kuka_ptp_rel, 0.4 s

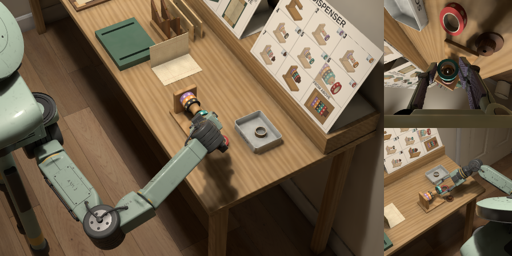R joints 92 86 -79 108 -54 65 91, 695 -139 81, 40 67 -63, -86 4 -50, 48. Torso joints 542. Base. Camera -11 -1215 1571, 34 55 -76, 85 -53 -1

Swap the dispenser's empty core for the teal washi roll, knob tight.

PTP_REL {A1 -0.42, A2 0.40, A3 -0.33, A4 1.75, A5 -0.56, A6 -1.66, A7 1.73}
GRIP(38.4)
